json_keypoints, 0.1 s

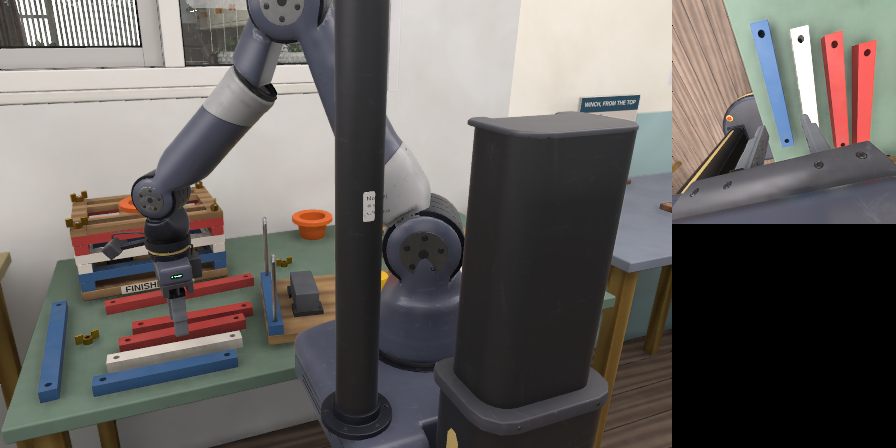R 256 345 101, 1 -1 -100, 100 8 1, 47. Base. Camera -545 362 549, 88 -33 -34, -35 -94 0
{"arm": {"points": [255.3, 346.2, 221.3, 222.7, 342.4, 101.1, 289.9, 348.0, 101.6]}, "base": [0.0, 0.0, 0.000]}

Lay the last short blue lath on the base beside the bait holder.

{"arm": {"points": [248.4, 356.0, 220.9, 214.8, 355.9, 100.8, 282.3, 355.7, 100.9]}}
